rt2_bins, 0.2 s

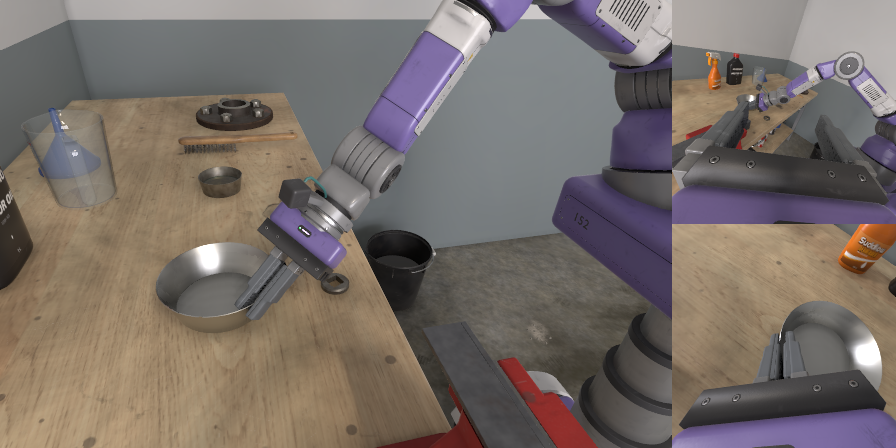R 677 -43 34, 70 32 -63, 63 -69 35, 8. L 338 267 313, 50 -86 -7, -86 -50 13, 94. Camera 678 347 389, -21 -82 -53, -97 24 3

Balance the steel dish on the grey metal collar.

0 128 128 137 128 128 128 255 128 128 128 128 128 128 0
